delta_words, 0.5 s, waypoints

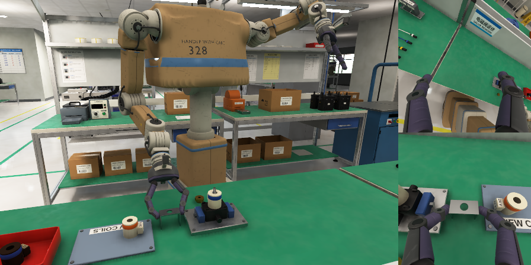R -85 381 598, 21 64 -74, -96 0 -28, 51, tips 0 -35 146, 0 32 146. L 507 -36 934, 10 77 -63, -73 -37 -57, 126, tips 0 75 146, 0 -74 147. Base. Camera 419, 0 25 97, 100 0 0

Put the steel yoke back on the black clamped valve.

R up 15 tipaway 0 close 17t500522495i500469490 L right 0 tipaway 0 B500500500
